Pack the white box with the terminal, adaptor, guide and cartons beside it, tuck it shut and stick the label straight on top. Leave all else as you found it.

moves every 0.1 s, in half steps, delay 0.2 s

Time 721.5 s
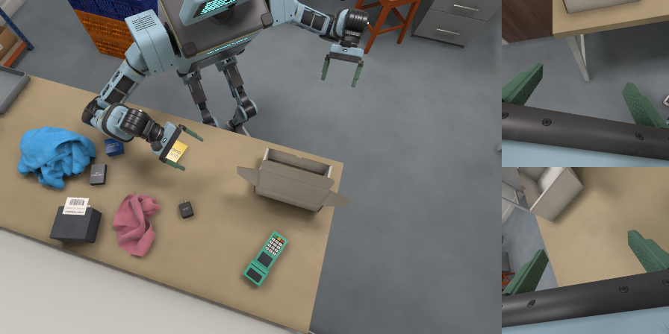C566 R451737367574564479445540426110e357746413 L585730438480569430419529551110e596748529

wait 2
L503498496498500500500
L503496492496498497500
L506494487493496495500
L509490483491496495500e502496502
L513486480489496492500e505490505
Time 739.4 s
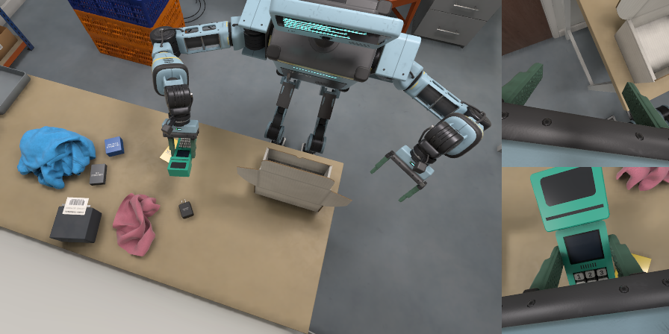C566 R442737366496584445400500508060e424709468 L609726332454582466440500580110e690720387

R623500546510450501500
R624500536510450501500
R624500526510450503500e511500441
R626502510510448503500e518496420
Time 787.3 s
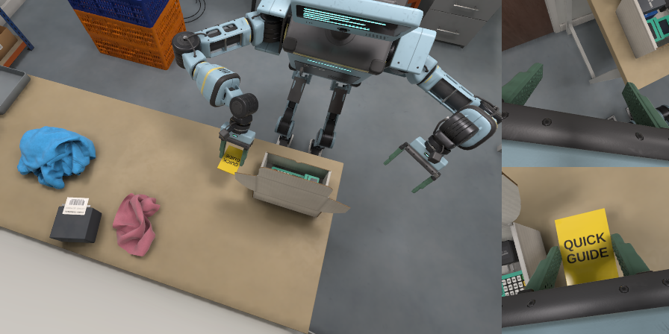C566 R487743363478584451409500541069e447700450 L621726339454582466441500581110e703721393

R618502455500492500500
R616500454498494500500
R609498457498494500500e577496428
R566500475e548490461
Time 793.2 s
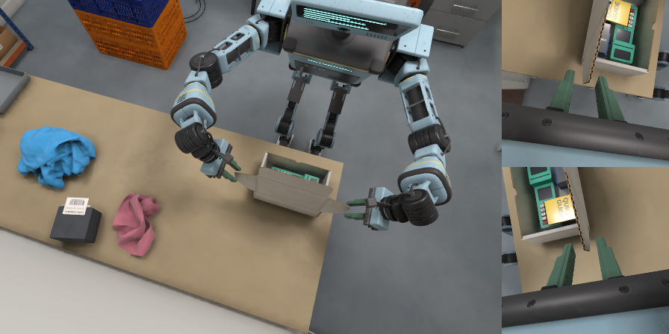C566 R491725342553583483468501405030e465699426 L574725313447583519532498595030e643708362

L498502502
hold
R503500508500514502500 L501500506500484500500
R508500517500536502500e450498553 L504500517500462498500
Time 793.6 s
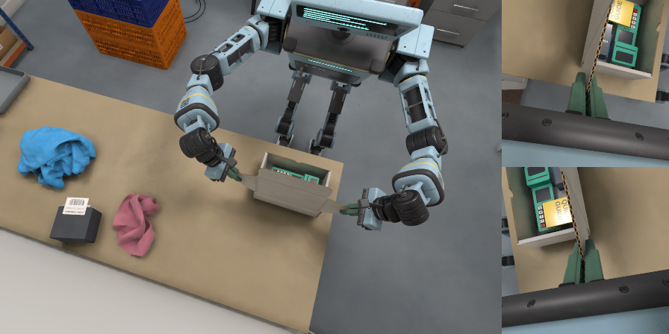C566 R493728341553583483467502406003e466701425 L572729314447583519531498595003e643711363

R513500524500548502500 L504500525500448498500
R517500525502552500500 L502500527500446498500
R519500521502552500500 L498500526501448496500
R519500519502550500500 L497500524501446496500
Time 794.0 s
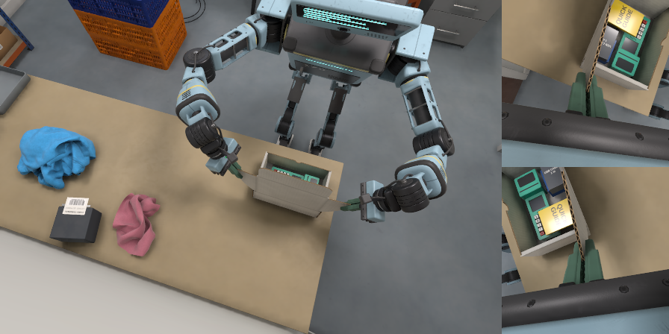C566 R494728344547583471446501416002e457701434 L572729317444583506508498600003e653716364

R522500517502550500500 L495502523501446496500
R524500516502552500500 L493502523501446496500
R524500514502550500500 L489502523501446496500
R525500510502550500500 L487502520501446496500
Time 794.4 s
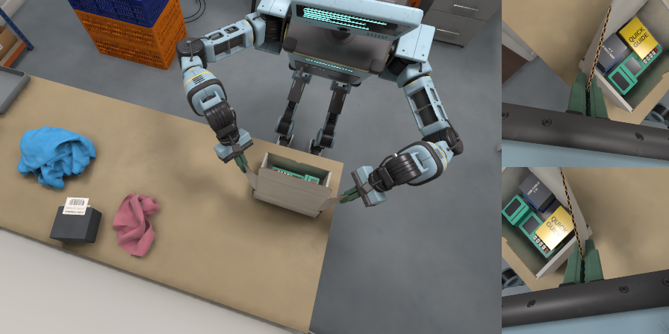C566 R498728349532583455417501444002e451698443 L571728322447583484469499595003e661719366

R527500506502550500500 L485502518501446496500
R528500504502550502500 L484502516503446496500
R528500502502550502500 L482504514503446496500
R527500498502552500500e536472459 L480504511500446498500
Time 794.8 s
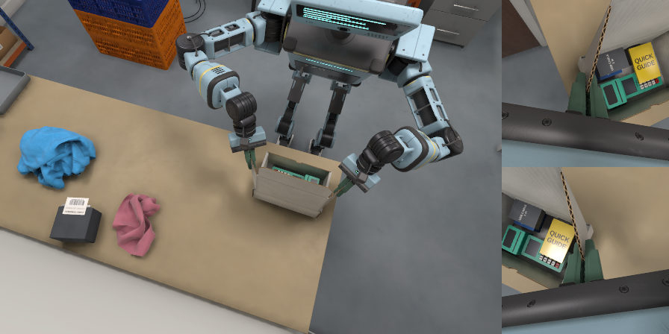C566 R503728351512583446402501480002e452694442 L569728328458583464434499575003e659718365

R527502496502552500500 L480504509500446498500
R527502494502552502500 L478504509500446498500e438476493
R523504495498542502500 L483506508496454499500e454468495
R520508501489532504500 L488510510488464502500e478470497
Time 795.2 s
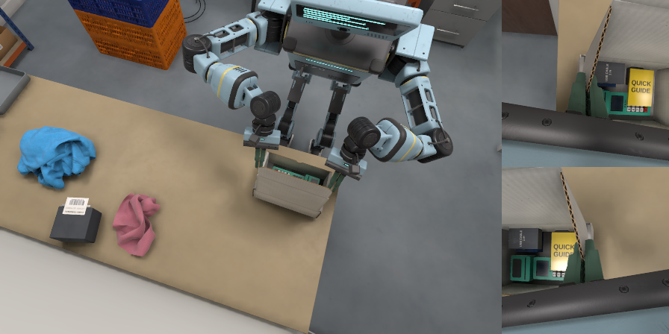C566 R509728351489583446402501520002e460688434 L564728331475583451410499543003e648716363

R517516511479520507500 L498516516479478507500e504478499
R513522520470508512500 L508524517468490510500e526488500
R507526523466496513500 L514528518464500511500e538506502
R502530525465490515500 L515530518460508508500
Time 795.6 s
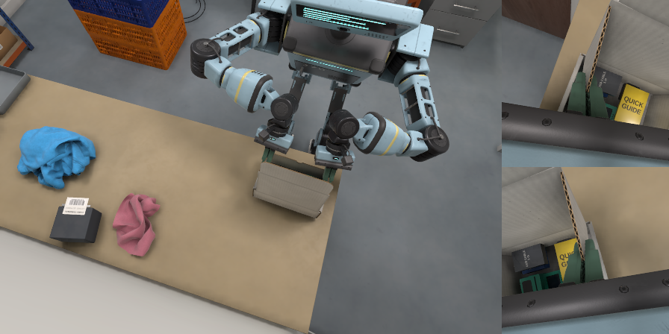C566 R513729352473577443411501545002e466687428 L561730335487577438402498519003e643710363

R499528522469488516500 L516528512465512505500
R497526520476486515500 L515526508469514502500
R498518514487490508500 L511518506482508497500
hold
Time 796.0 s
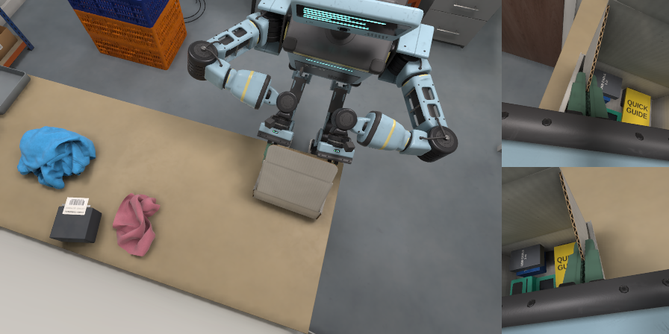C566 R514735357469554422408502538002e462692430 L564735339476555420403496526003e652714364

R499504504502498498500 L502504500501498496500
L502502498
hold
R500500500500500500500
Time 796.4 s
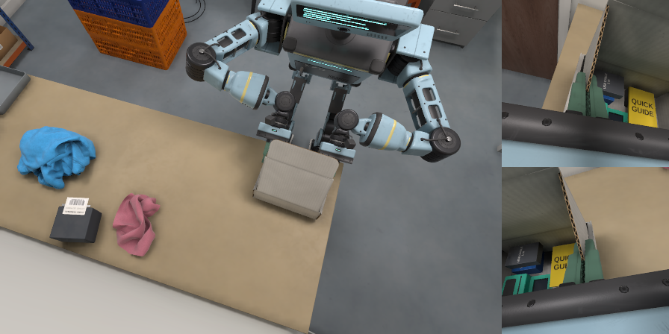C566 R514737358471547417406500534002e460694432 L565737340472547416405498530003e655716364

hold
hold
hold
R500500500
hold
hold
hold
R500500500500500500524
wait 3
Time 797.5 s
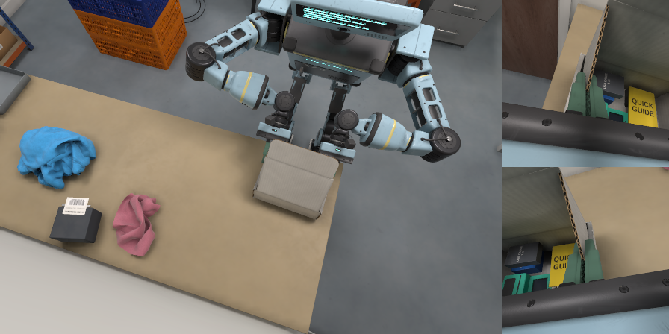C566 R514737358471547417406500533003e460694432 L565737340472547416405498530003e655716364

hold
R507492519511502496500
R518478553524502491500
R511466562527492492500
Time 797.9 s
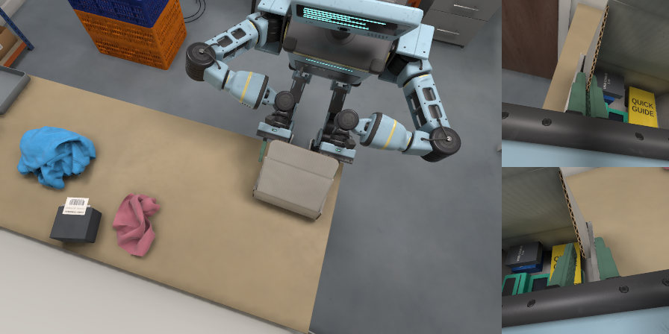C566 R514737358471547417406500533026e460694432 L565737340472548417405498530003e655716364

R492462551527476494500e460464565
R473464532525464498500e447470589
R461466519520456501500
R454466507516452500500
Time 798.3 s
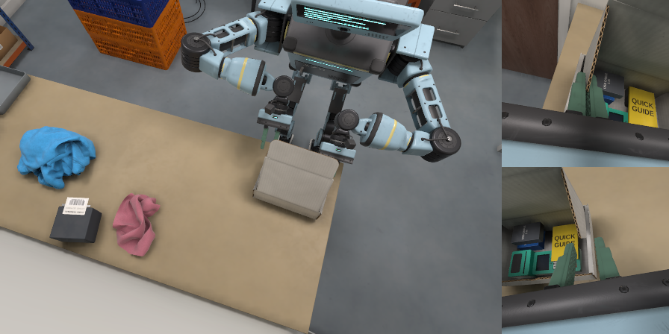C566 R515730370479563425403499526026e455688440 L565737340472548417405498531003e655716364

R456466500516452500540
R463466489516452502540
R469466479516450502539
R474468470516452502500
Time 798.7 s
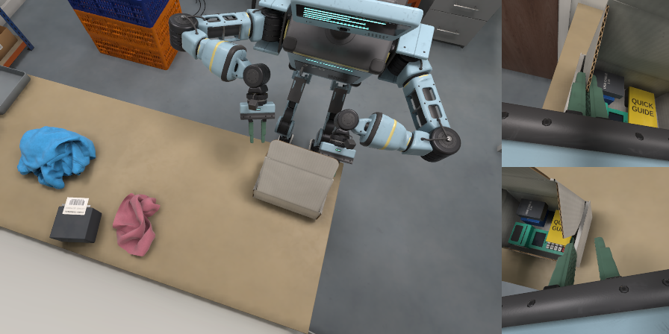C566 R506723372504573432400497491033e445687459 L565737340472548417405498530003e655716364

R479468461516452502500
R486468456516450502500e521490451
R487470452516450502500e532486436
R487468450514452502500
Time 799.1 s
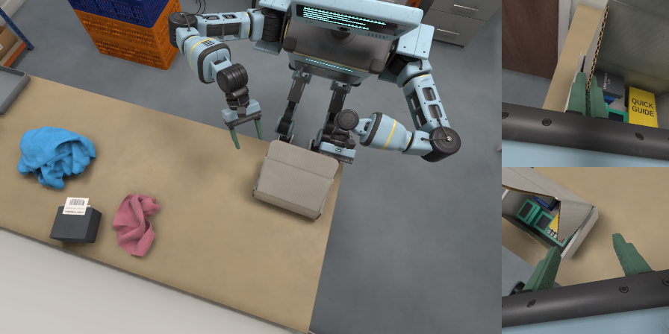C566 R500715366525581447410498456072e445687458 L565737340472548417405498530003e655716364

R489470452514454502500
R497472453514456502500
R511476455514460504500
R526480457512462504500
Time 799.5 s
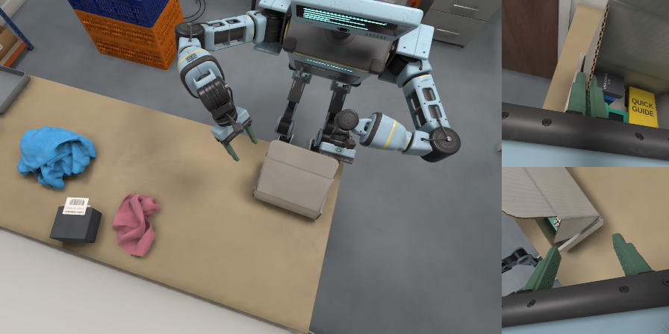C566 R497708356540586469433505426072e454684443 L565737340472548417405498530003e655716364

R560486460510468501500
R595494461508476501500
R612498464506482503500
R614500468504486503500
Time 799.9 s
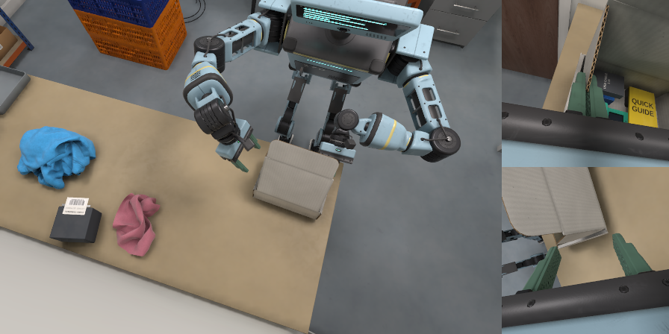C566 R504704347545589490457512411072e473681424 L565737340472548417405498530003e655716364

R596502482502490502500
R575506497502494500500
R551510511500498500500
R537516522e472500510
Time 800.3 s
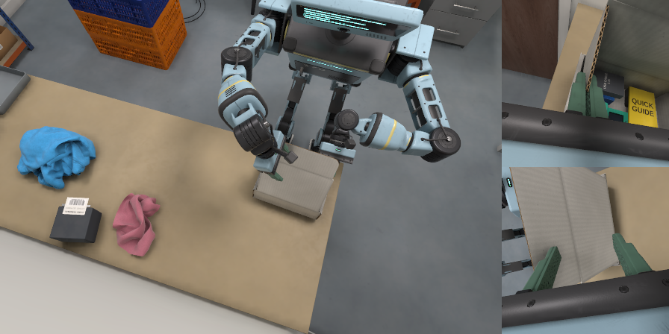C566 R528704341544590499467515407072e492680413 L565737340472548417405498531003e655716364

R525524526
R518534527
R511544524
R508550517
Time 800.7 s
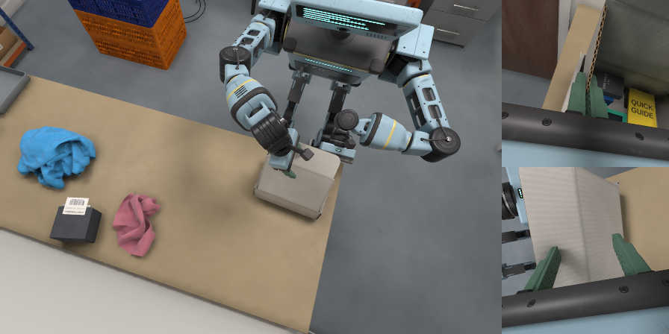C566 R536707345544590499468515406071e489680415 L565738340472547416405497530003e655716364

R503554507
R500552498500500500484
R499550494498500502500
R497544493493500503500 L500500498501498494523
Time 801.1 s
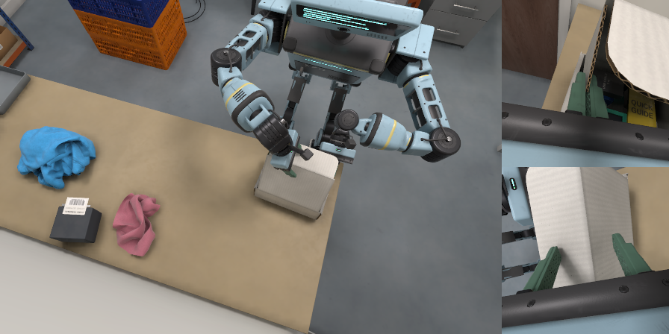C566 R538716348544590499468515406071e483685416 L565738340472547416405497530003e655716364

R497528493
hold
R497510495
L497496504502500500500
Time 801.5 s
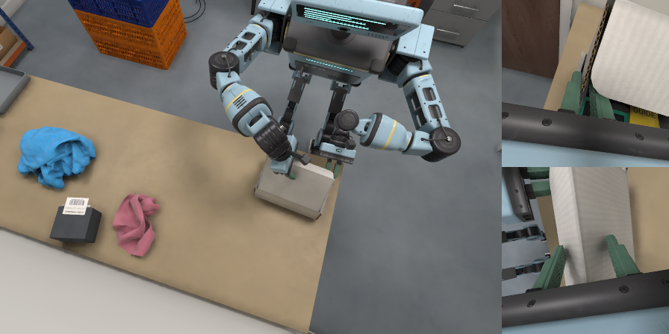C566 R538723347544590497468513406056e481688416 L565738340473548416405499530021e655716364

L506486525510500497500e498482498
L517474551519502495500e503454496
R499512504492500503500 L529468553521508493500e522448501
R502518512483500506500 L539470538519518493500
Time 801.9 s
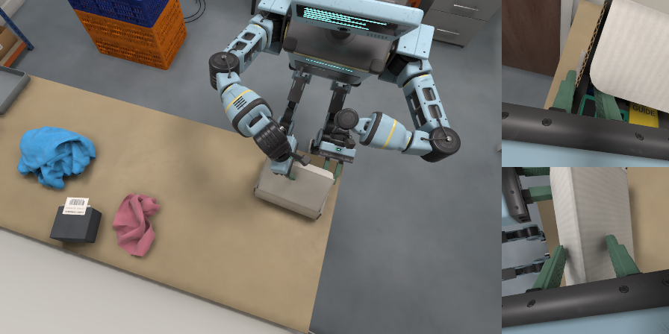C566 R538723347544590498468513406056e481688416 L566737342474551418404499530026e654714364

R502520514479500507500 L549474511511530494500
R502520514481500507500 L557480486505538497500
R502520514483502508500 L560482474502542500500
R502518514483500508500 L556482476502542500500
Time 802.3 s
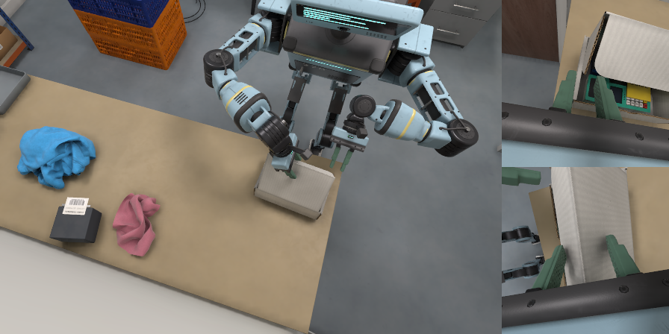C566 R539725349541590488468502405056e476688419 L574730350467562429409500542026e666706366

R499514510487500504500 L537488485500528500500
L513496496
L498500500500502500500
R496504499502500502500
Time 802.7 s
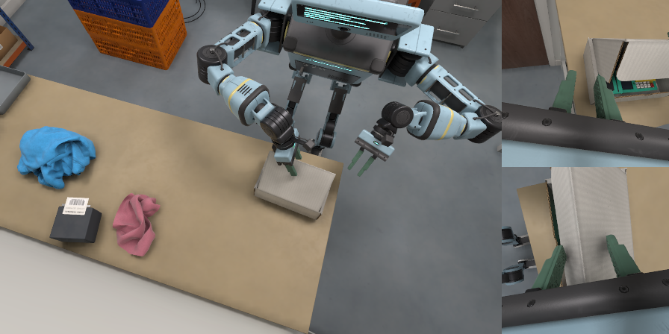C566 R540728352537590477468489406056e471688423 L585727345449563441424500565026e690706378

hold
R496506499500500502500 L501500496498500498506
R499520510485500508500 L504500470492500483500
R501538520466500513500e469490530 L508498443485498463500
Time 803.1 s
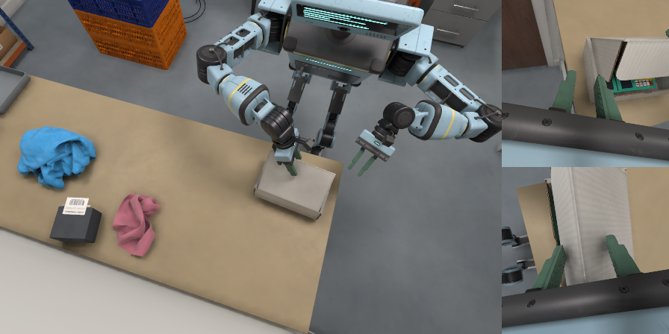C566 R540728352537590477468489406056e471688423 L585726345449563441425500566026e690706379

R502546525460500514500e467490534 L510496431482496455500
R503546523461500515500e474500525 L510494429481496453500
R501542518466500513500 L511494427481496453500
R500536514470500510526 L511494427481498453500
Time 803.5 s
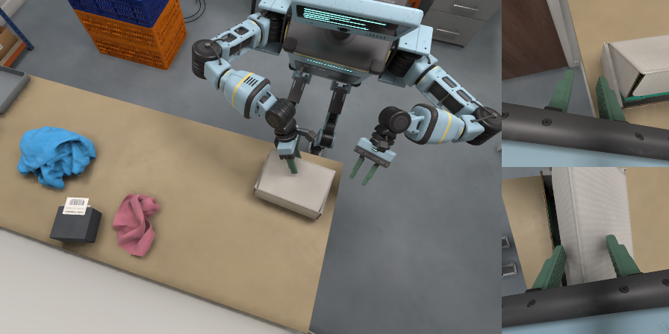C566 R541734355531586458470467410056e466687428 L587726335464567435426523564032e683704374

R502528516483500506500 L510492429481498453500
R503522519 L510492429478496454500
R504520515 L510492429478496454500
R506524517 L510490429481496453500
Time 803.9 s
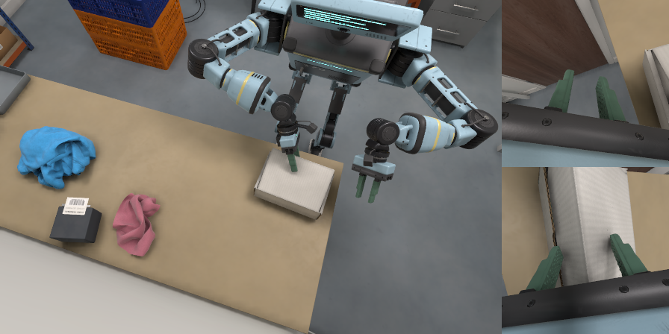C566 R542742359525577441473447420073e463689430 L589725319489565424440556556032e672699369

R506534517 L508488430481498453500e451480489
R504538515 L508490434480498457500e453482491
R503538510 L506492456486498472500
R501534506 L502498484
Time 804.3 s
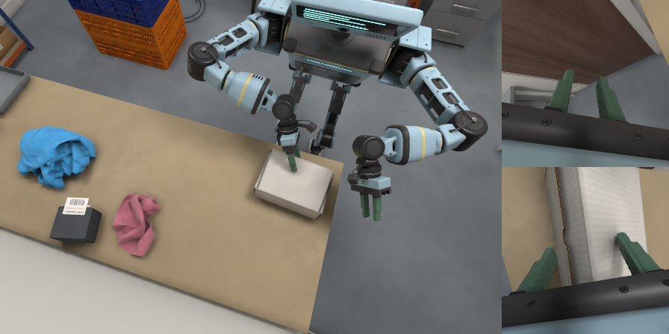C566 R543747361525576440473446420083e462692430 L592722303513552415463582545032e661695366

R502526502e505508495
R502520502
hold
R500510502 L500502500
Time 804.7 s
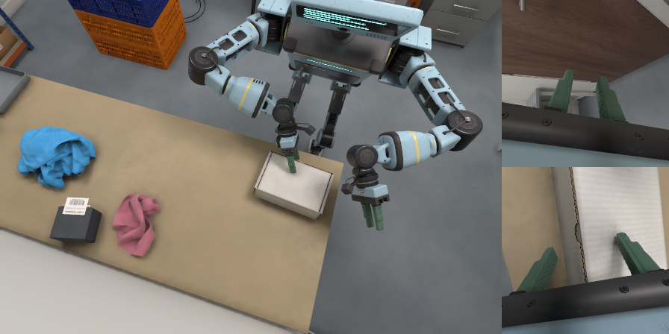C566 R543754363525576440473446420083e462696429 L592721298520544413474588539032e657694365

hold
hold
R497470506
R493432509506500499460
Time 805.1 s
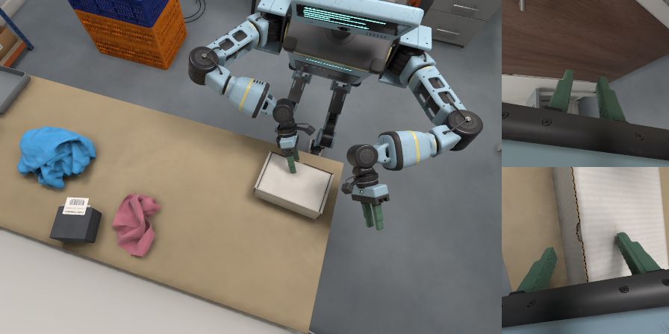C566 R543754363525576439473445421084e462697429 L592721298519544413474588539032e657694365

R477412507507502495460
R459416506514504490460 L494500501
R429436500523504481460e463474557 L456508500
R408454493530506474460 L415514498
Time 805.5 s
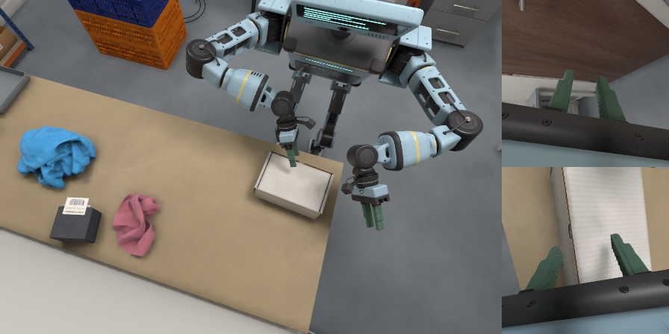C566 R541742364525577442472448419060e460690433 L593721298519544413473588539032e657694365

R396460491533506470469 L397516497
R398462493535506471500 L397514497
R400462493535506471500 L399516497
R408464495532506474500 L407516499
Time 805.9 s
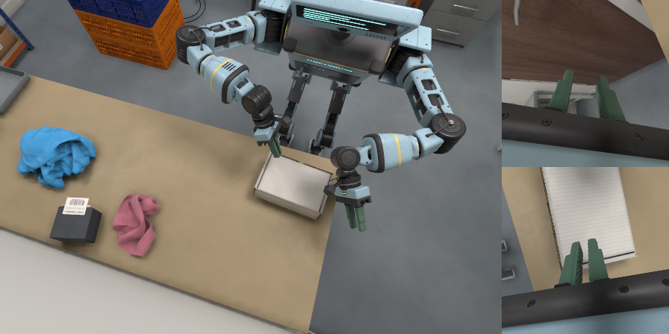C566 R522730364537582457461472412002e452688445 L577724297520544413474588539032e643695363

R442478496521504483500 L441510500
hold
R504500501
L504500501
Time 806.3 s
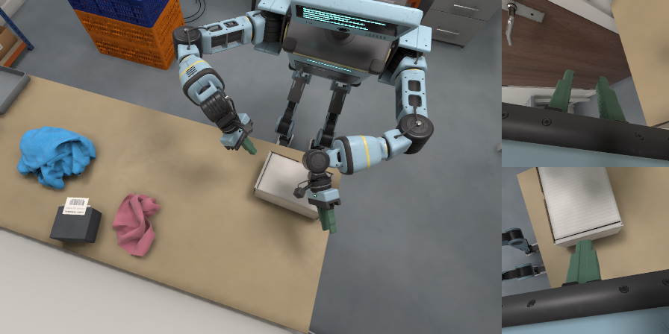C566 R503723362551582474455499411000e449692448 L559726297520544413474588539032e624698364

hold
hold
L500500500
R500502500 L498500500
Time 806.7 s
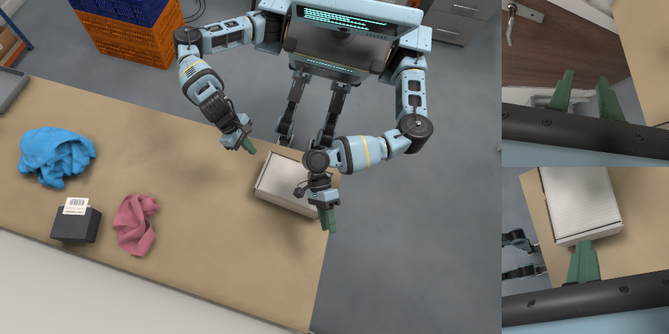C566 R504723363551582474455500411000e449692448 L559726297519544412473588539032e624698364

hold
hold
hold
hold
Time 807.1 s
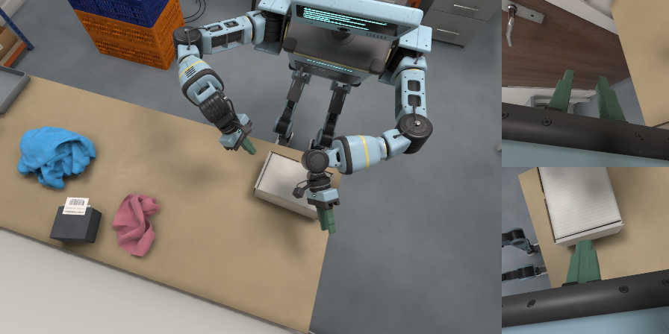C566 R504723363551582474455500411000e449692448 L559726297519544412473588539032e623698365

B503498496
B507493490
B513488482
L496502499500500498500 B518483476
B522479469
B526475463
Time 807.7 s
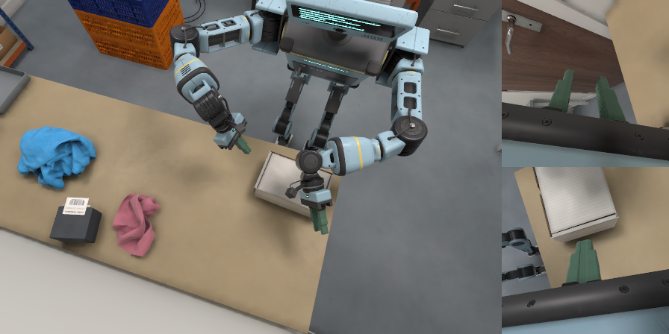C566 R497723363550582472453499412000e445692450 L550726296517544412474588539032e617698362

R498500500 B530471458
B533468454
B535466450
B537463446
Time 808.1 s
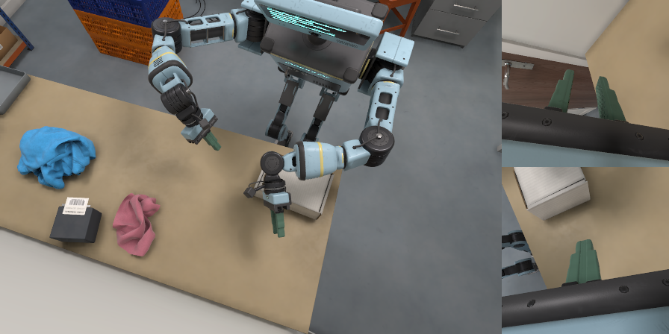C566 R470723367547582467443499418000e428692459 L515726295507544411479588542032e588698353

B538462445
B539461444
B538462444
B538462444
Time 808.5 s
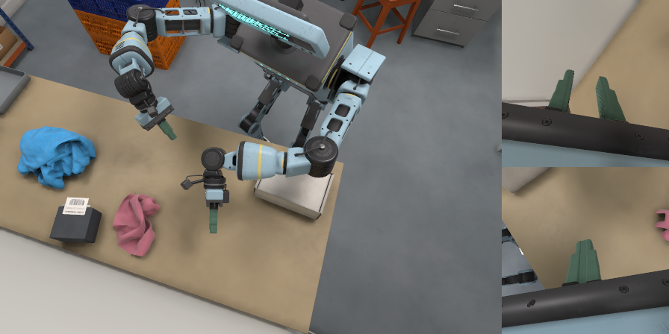C566 R431723378541582460431499428000e404692476 L464726299493544411487588545032e546698345

B537463447
B536465450
B533468453
B529472458
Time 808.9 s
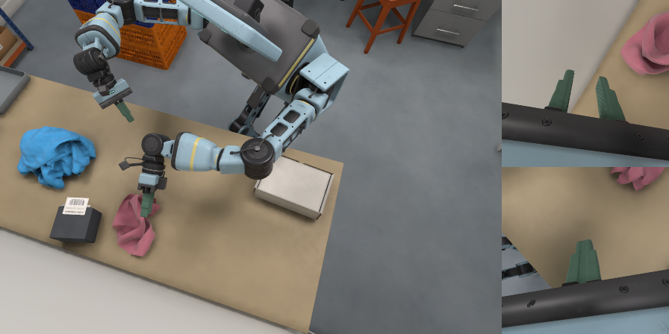C566 R393723397534582453419500441000e384692498 L413726313478544413494588546032e501698344

B526475463
B522479469
B518483475
B513488482
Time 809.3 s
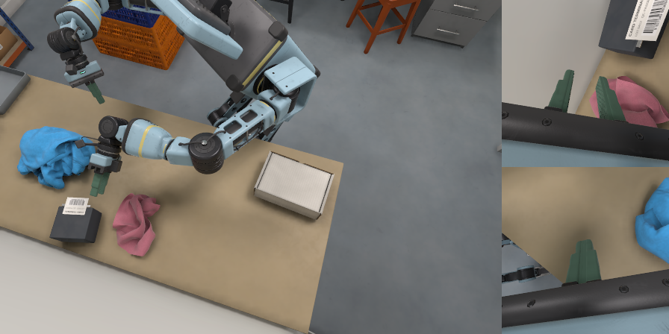C566 R366723415527582449412500452000e370692517 L374726330467544417501588547032e466698349

B508493489
hold
hold
L502506498
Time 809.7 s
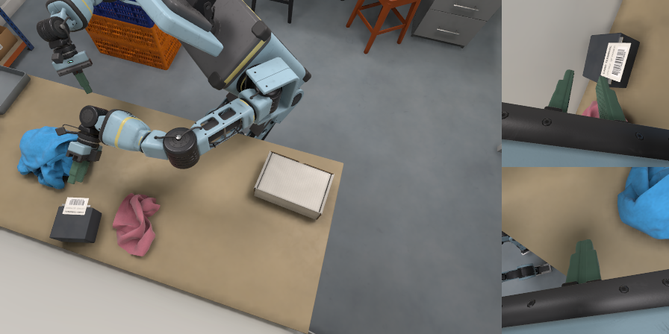C566 R355724425525582448410500457000e365692526 L358727339462544419504588546032e451698353

L507544497
L509584495498500500500e501534494
L509590495485500504500e493524505
L507576495473500506500e483512520
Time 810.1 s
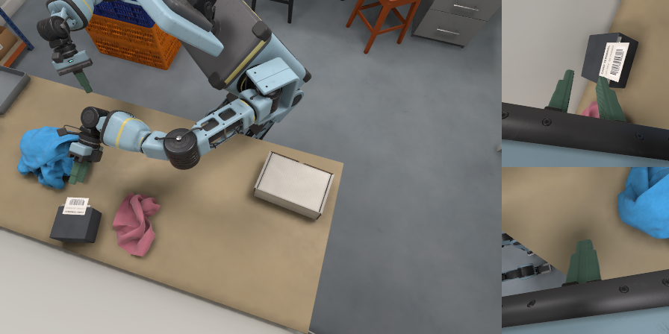C566 R355723425524582448410499457000e365692526 L359730339462544419503588547032e451700352

L503554496463498507500e472508536
L499536496460498508500e470518540
L494524487467500507500e477526531
L491518478475500504500
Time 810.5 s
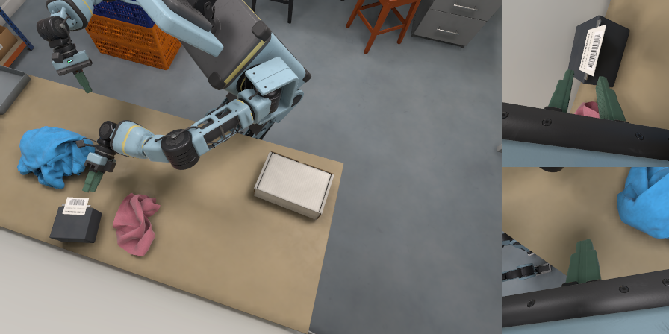C566 R355723425524582448410500457000e365692526 L360747338461527412500596529032e447704356

L492508485487500504500
hold
L500500500
hold
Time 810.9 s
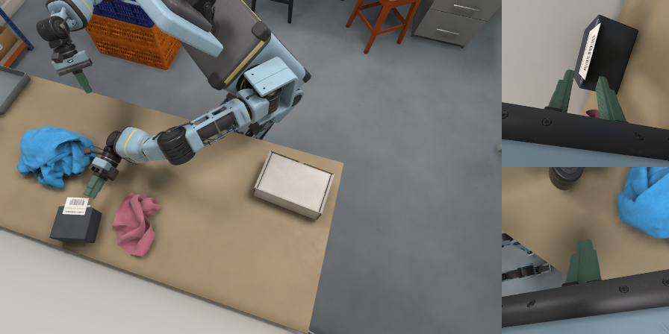C566 R355723425524582448410500457000e365692526 L358751335460508409495599511032e444709361

L500502498
L495502491
L492502483500498500500
L491502480
L490502482500500500468
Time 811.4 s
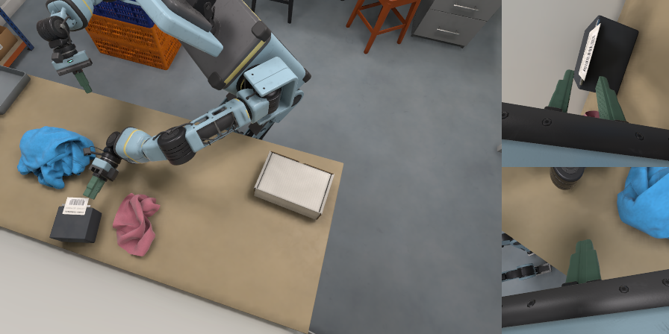C566 R355723425524582448410500457000e365692526 L358751334460508409495599511032e444709361

L494500489
hold
hold
hold
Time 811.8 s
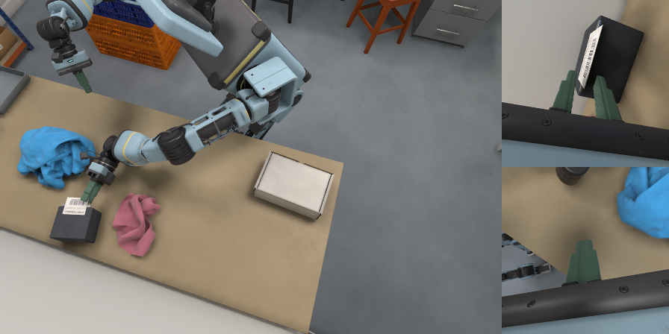C566 R355723425524582448410500457000e365692526 L356752330461508408495599511018e444711362

L500504500
hold
L500504500502500500500
hold
hold
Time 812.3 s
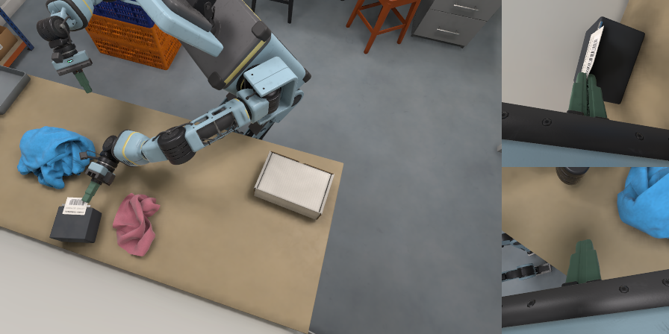C566 R355723425524582448410500457000e365692526 L356751330461507408496599510001e444711362

L500500500501500490500
L500498500501500480500
L500496500501500482500
L500496500500500488500
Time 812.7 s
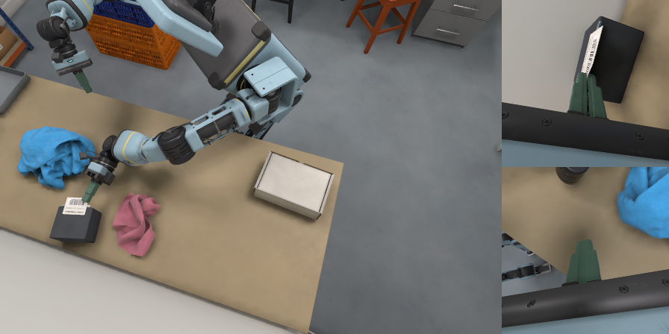C566 R355723425524582448410500457000e365692526 L356751330461509409500599510000e444710362

L500496500499500492500
L500496500499500494500
L500496500499500494500
L500496500499500496500
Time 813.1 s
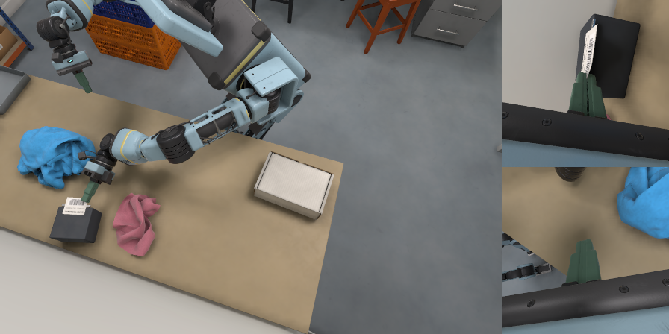C566 R355723425524582448410500457000e365692526 L356751330462514409511599510000e444708362

L500496500498500498500
L500494500498500498500
hold
L500494500498500498500
